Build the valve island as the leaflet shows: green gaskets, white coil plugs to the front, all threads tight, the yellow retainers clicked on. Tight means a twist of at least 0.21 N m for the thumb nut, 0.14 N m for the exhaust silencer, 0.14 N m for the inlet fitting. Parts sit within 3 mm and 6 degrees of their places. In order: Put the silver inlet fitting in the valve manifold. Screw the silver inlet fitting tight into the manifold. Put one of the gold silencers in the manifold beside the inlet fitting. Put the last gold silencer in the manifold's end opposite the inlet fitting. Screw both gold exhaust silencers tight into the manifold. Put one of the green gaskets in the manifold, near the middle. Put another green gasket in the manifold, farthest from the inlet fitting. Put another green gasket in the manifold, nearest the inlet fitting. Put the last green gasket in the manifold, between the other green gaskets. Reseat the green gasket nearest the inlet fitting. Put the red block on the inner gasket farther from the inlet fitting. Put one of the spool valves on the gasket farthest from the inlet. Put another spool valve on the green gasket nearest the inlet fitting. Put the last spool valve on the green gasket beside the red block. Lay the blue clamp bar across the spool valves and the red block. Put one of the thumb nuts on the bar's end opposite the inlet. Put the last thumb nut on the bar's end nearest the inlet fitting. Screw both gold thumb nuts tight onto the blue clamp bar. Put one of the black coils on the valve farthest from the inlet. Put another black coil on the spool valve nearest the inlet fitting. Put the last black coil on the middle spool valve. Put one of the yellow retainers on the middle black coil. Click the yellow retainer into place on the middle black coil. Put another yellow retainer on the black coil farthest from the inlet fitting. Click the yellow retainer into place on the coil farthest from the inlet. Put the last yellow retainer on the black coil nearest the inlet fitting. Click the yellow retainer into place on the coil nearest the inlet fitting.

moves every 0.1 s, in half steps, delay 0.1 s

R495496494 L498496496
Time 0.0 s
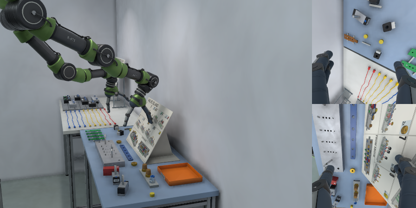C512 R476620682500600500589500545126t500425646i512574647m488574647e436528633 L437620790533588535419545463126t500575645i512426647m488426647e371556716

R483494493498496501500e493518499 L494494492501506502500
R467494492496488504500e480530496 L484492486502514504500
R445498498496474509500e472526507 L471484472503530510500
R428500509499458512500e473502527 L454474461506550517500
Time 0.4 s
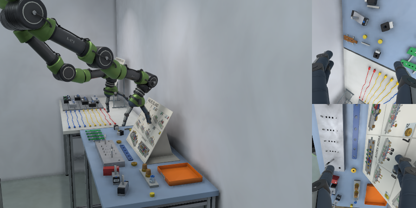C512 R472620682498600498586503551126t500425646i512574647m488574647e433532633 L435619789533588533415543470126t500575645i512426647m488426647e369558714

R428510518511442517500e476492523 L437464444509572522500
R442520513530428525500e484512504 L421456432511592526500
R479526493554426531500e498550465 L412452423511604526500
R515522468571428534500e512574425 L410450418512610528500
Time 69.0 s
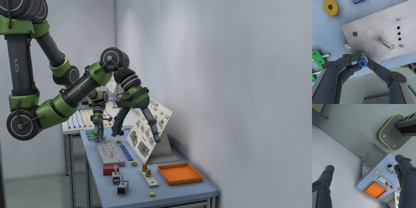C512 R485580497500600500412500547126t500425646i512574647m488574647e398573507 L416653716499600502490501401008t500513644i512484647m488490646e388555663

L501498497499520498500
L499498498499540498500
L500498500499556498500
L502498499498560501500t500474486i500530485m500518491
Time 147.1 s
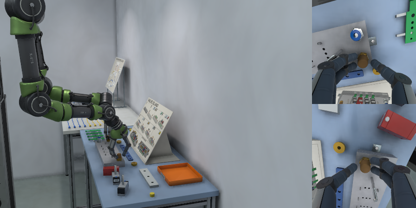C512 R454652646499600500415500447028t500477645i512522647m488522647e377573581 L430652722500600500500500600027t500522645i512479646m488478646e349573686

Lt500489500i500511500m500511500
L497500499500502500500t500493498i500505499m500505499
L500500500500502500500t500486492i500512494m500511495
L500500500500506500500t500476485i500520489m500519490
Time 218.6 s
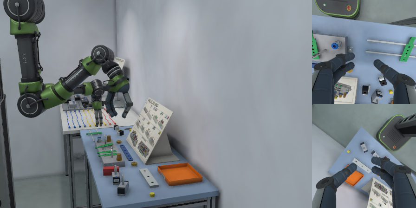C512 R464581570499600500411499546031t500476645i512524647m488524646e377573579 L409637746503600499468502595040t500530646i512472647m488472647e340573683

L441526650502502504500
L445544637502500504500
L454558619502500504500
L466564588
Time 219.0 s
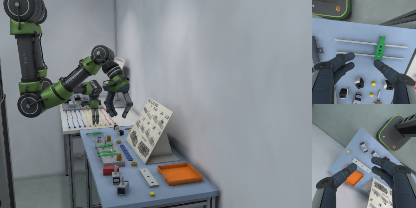C512 R464581570499600500411499546031t500476645i512524647m488524646e377573579 L400643770501600499469501595040t500530646i512472647m488472647e348572691

L476560559
L487546531503502501500
L493530513
L497516504
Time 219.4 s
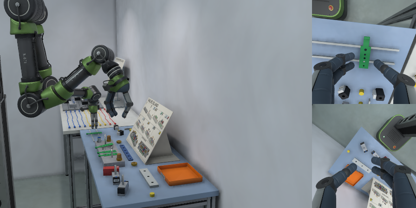C512 R464581570499600500411499546031t500476645i512524647m488524646e377573579 L397652778500600499470501595040t500530646i512472647m488472647e352572696

hold
hold
hold
L502508499
L502520499
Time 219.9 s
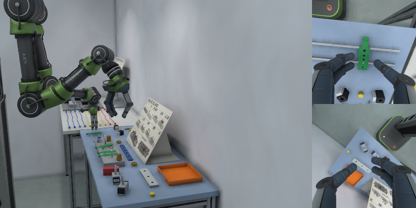C512 R463581570499600500411499546031t500476645i512524647m488524646e377573579 L397653779500600500470500595040t500530646i512472647m488472647e352572697

L504534498
L502542499
L502542499
L500534500
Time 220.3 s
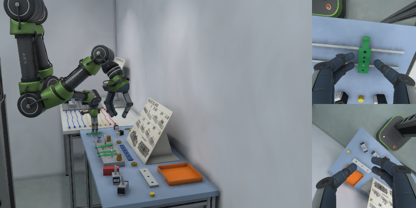C512 R463581570499600500411499546031t500476645i512524647m488524646e377573579 L398659779500600500470500595040t500530646i512472647m488472647e354571699

L499520498
hold
hold
hold
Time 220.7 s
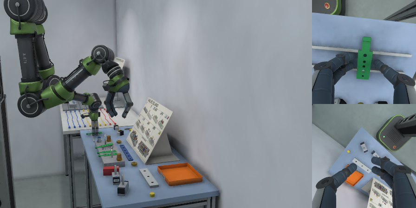C512 R463581570499600500411499546031t500476645i512524647m488524646e377573579 L398663779500600500470500595040t500530646i512472647m488472647e355571700

Lt500492500i500505500m500505500
Lt500490500
Lt500495500i500505500m500505500
Lt500495500i500505500m500505500
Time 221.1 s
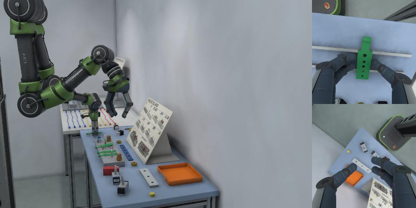C512 R463581570499600500411499546031t500476645i512524647m488524646e377573579 L398663779500600500470500595029t500522646i512476647m488476647e355571700

Lt500499500i500505500m500505500
Lt500498499i500501499m500501499
Lt500498499m500500499
Lt500496499i500501499m500502499
hold
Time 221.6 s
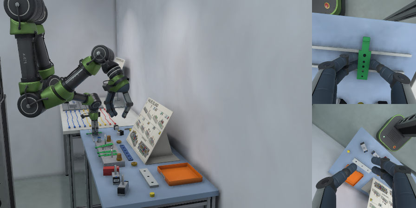C512 R463581570499600500411499546031t500476645i512524647m488524646e377573579 L398663779500600500470500595025t500520645i512479646m488479646e355571700

Li500502500
hold
hold
hold
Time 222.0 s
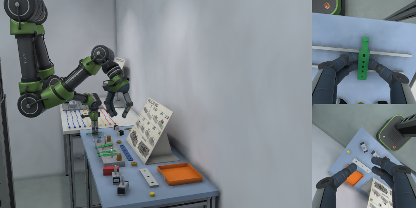C512 R463581570499600500411499546031t500476645i512524647m488524646e377573579 L398663779500600500470500595021t500518645i512480646m488480646e355571700

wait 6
L498496501
L498494501
L500492500
L499488498
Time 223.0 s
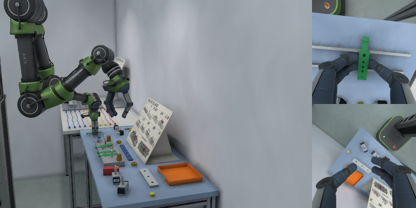C512 R463581570499600500411499546031t500476645i512524647m488524646e377573579 L398662779501600500470500595020t500518645i512480646m488481646e355571700

L498480496
L498462496
L501440493
L507418479
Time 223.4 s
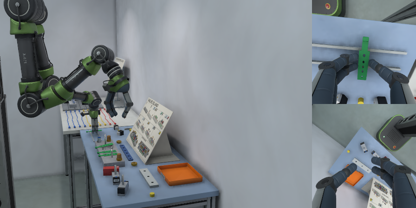C512 R464581570499600500411499546031t500476645i512524647m488524646e377573579 L398657778500600500470500595020t500518645i512480646m488481646e353571698

L515402454
L528400421
L539412389
L549434364
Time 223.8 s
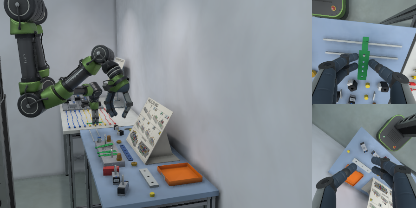C512 R463581570499600500411499546031t500476645i512524647m488524646e377573579 L403640767501600501470500595020t500518645i512480646m488481646e347573689

L555460350
L558480344498498501500
L559494341
L559500341
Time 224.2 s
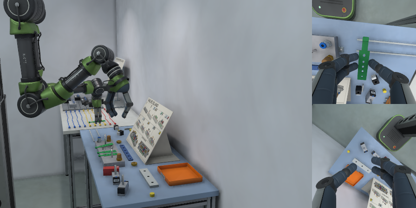C512 R463581570499600500411499546031t500476645i512524647m488524646e377573579 L412635741500600501469499595020t500518645i512480646m488481646e341573684

L559502341498500501500
L559502341
L559502341
L557512344
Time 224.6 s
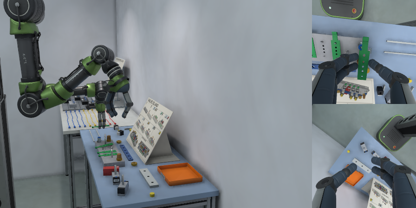C512 R464581570499600500411499546031t500476645i512524647m488524646e377573579 L422635713500600502469498595020t500518645i512480646m488481646e342573685

L553522355
L546540377
L535558404
L522568436
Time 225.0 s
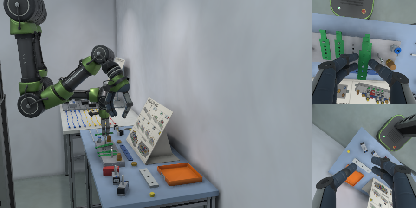C512 R464581570499600500411499546031t500476645i512524647m488524646e377573579 L430641691499600501469498595020t500518645i512480646m488481646e351572684

L510568466
L503556487
L501540497
L499524498
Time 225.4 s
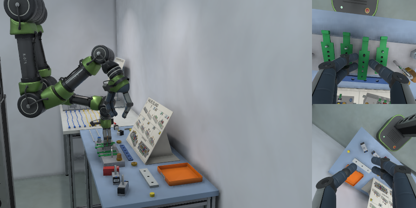C512 R464581570499600500411499546031t500476645i512524647m488524646e377573579 L432651686499600501469499595020t500518645i512480646m488481646e356572683

L497512499
hold
hold
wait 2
L495500503500502500500
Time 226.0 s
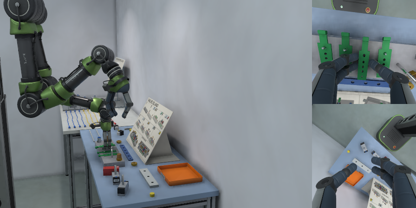C512 R464581570499600500411499546031t500476645i512524647m488524646e377573579 L432653686500600500469499595020t500518645i512480646m488481646e356572683

L491502504
L491506504
L495506503
L496508500
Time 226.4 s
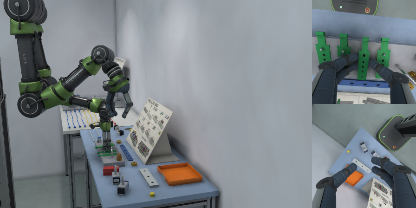C512 R464581570499600500411499546031t500476645i512524647m488524646e377573579 L431654687499600500470499595020t500518645i512480646m488481646e355572683

L498508501
L497508499
L500506500
hold
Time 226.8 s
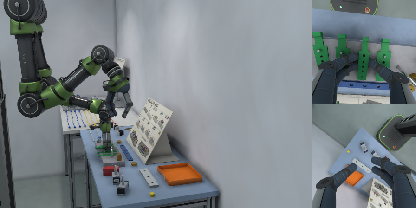C512 R464581570499600500411499546031t500476645i512524647m488524646e377573579 L431655686499600500470499595020t500518645i512480646m488481646e356572683

L498502501
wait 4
L498500501t500502500i500498500m500498500
Lt500503500i500497500m500497500
Lt500505500i500495500m500495500
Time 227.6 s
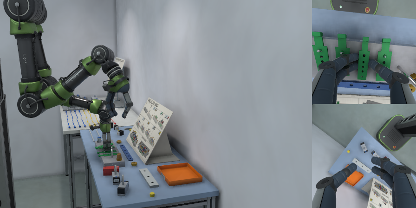C512 R464581570499600500411499546031t500476645i512524647m488524646e377573579 L431656687500600500470499595021t500518645i512480646m488480646e356572683

Lt500510500i500492500m500492500
Lt500511501i500491501m500490501
Lt500510501i500491501m500491501
Lt500509501i500493501m500493501
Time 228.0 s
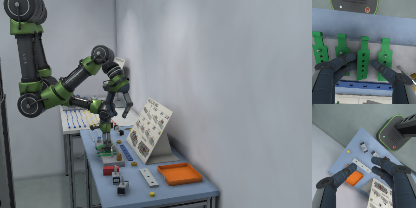C512 R464581570499600500411499546031t500476645i512524647m488524646e377573579 L431656686500600500470500595036t500525644i512472646m488473646e356572683

Lt500508501i500494501m500495501
Lt500508501
Lt500502501
Li500497501
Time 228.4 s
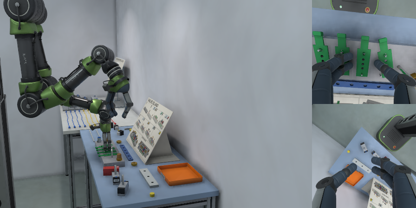C512 R464581570499600500411499546031t500476645i512524647m488524646e377573579 L431655686500600500470500595044t500530645i512469647m488469647e356572683

Lm500498501
Li500498501
L496500500i500499500m500499500
L496496500
L496490500m500500501
L496476500i500501500m500501500
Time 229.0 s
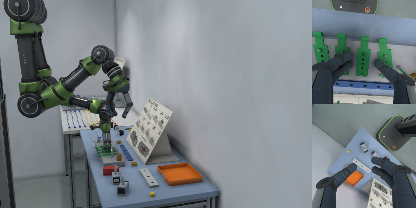C512 R464581570499600500411499546031t500476645i512524647m488524646e377573579 L431655686499600500470499595045t500530646i512468647m488468647e355572683

L498458501t500501500i500504500m500504500
L498444501t500498500
L500438500
L497446499
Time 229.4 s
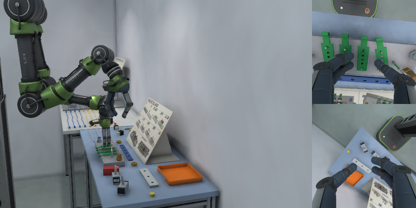C512 R463581570499600500411499546031t500476645i512524647m488524646e377573579 L431646687500600500470500595042t500530646i512471647m488471647e353572683

L497458499
L497474499
hold
L498496501
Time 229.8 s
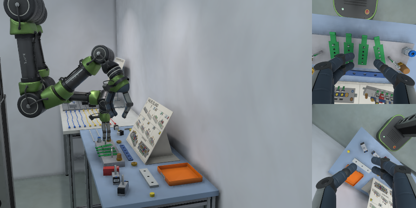C512 R464581570499600500411499546031t500476645i512524647m488524646e377573579 L431641686500600500470500595041t500530646i512472647m488472647e352572683

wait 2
L490502503500504500500t500494500i500506500m500506500
L480508505500508500500
L466516508500514500500t500494500i500506500m500506500
L455522509499520498500t500494500i500506500m500506500
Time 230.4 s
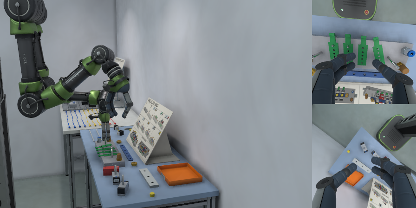C512 R464581570499600500411499546031t500476645i512524647m488524646e377573579 L429642687499600500473499596031t500525646i512476647m488476647e349573684

L444528512499524498500t500497499i500502499m500502499
L442532513499524498500t500496499i500503499m500503499
L445534514499522498500m500502499
L453534510500520500500t500497500i500502500m500503500
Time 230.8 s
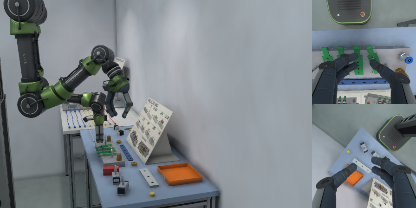C512 R463581570499600500411499546031t500476645i512524647m488524646e377573579 L420647689500600500486500599023t500520645i512480646m488480646e338573686

L468532507500514500500t500498500m500502500
L482528504500508500500t500500501
L490522503t500501500
L496516500
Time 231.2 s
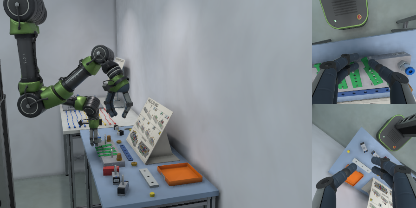C512 R464581570499600500411499546031t500476645i512524647m488524646e377573579 L415652691500600500494500600019t500518645i512482646m488482646e334572686

L497508499
hold
hold
L497500499t500497500i500503500m500503500
Lt500496500i500504500m500504500
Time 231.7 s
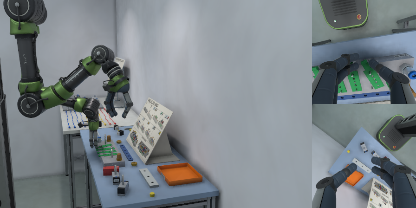C512 R464581570499600500411499546031t500476645i512524647m488524646e377573579 L415654690500600500494500600020t500519645i512482646m488482646e334572686

L497502499t500496500
L499504498t500496500i500504500m500504500
L497506499t500498500i500501500m500501500
Li500502500m500502500
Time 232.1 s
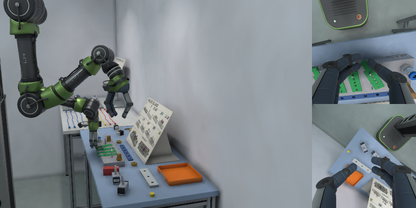C512 R464581570499600500411499546031t500476645i512524647m488524646e377573579 L415655690500600500494500600011t500514645i512486646m488487646e335572686

L497504499t500498500
Lt500499500
L500504500t500498500
Lt500501500
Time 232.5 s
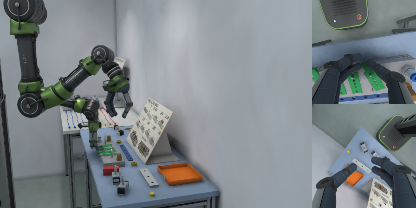C512 R464581570499600500411499546031t500476645i512524647m488524646e377573579 L415655690500600500494500600008t500513645i512487646m488488646e335572686

L498502501
hold
Lm500500501
hold
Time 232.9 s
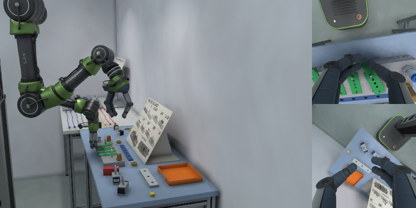C512 R464581570499600500411499546031t500476645i512524647m488524646e377573579 L415656690500600500494500600009t500513645i512487646m488488646e335572686

Lt500498500i500501500m500501500
hold
L498500501502500499500m500502499
Li500501500m500502499
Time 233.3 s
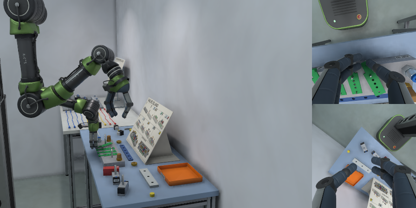C512 R464581570499600500411499546031t500476645i512524647m488524646e377573579 L415656690500600500494500600007t500512645i512488646m488488647e335572686

L498502501
L498502501500502500500
L498502501500508500500m500501500
L496502504500516500500
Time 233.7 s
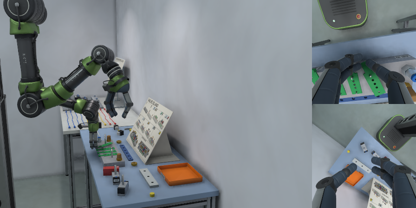C512 R464581570499600500411499546031t500476645i512524647m488524646e377573579 L415656690500600501496499600007t500512645i512489646m488488646e335572686

L495500507499522498500
L493500508500526500500t500501500i500499500
L494500510500528500500t500501500
L494502510500528500500
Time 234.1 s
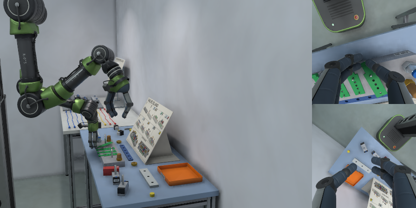C512 R464581570499600500411499546031t500476645i512524647m488524646e377573579 L414656691500600500510500600008t500512645i512488646m488487647e332572687

L494500510500526500500
L495500507502522499500t500499500
L497498504501514497500i500501500
Lm500502499
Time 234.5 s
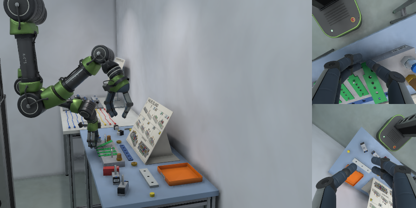C512 R464581570499600500411499546031t500476645i512524647m488524646e377573579 L414656693500600501524499597007t500512645i512488646m488488647e329572687

L498498501500502500500
hold
Lm500501500
hold
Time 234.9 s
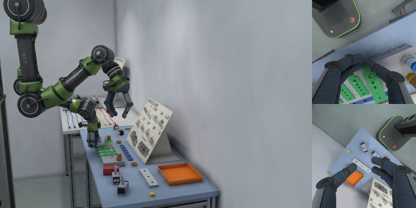C512 R464581570499600500411499546031t500476645i512524647m488524646e377573579 L414656693500600501524499597006t500512645i512489646m488488646e328572687

hold
L496500502
hold
L496498502
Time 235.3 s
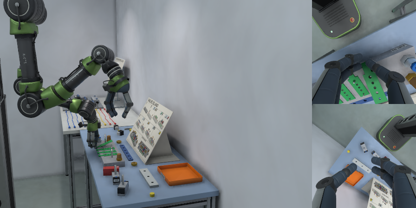C512 R464581570499600500411499546031t500476645i512524647m488524646e377573579 L414656693500600501524499597006t500512645i512489646m488488647e328572687

hold
hold
Lt500501500
hold
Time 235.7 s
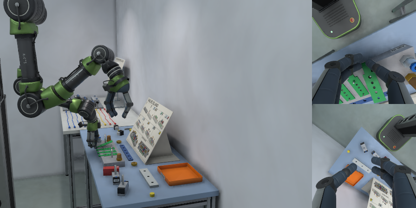C512 R464581570499600500411499546031t500476645i512524647m488524646e377573579 L413656693500600501524499597006t500512645i512489646m488489647e328572687

hold
Li500499500
L500500500499498498500
L500500500499496498500
L497498499500492500500
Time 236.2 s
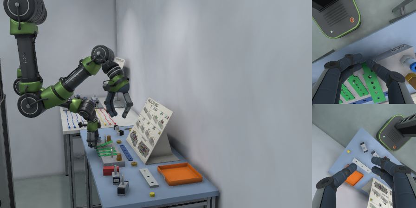C512 R464581570499600500411499546031t500476645i512524647m488524646e377573579 L414656693501600500523500597007t500513645i512488646m488489647e328572687

L497498499t500499500
L497498499
hold
L497498499
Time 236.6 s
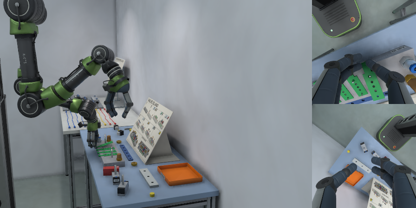C512 R464581570499600500411499546031t500476645i512524647m488524646e377573579 L414656693500600501521499598007t500512645i512488646m488489646e329572687

hold
hold
L498498501
hold
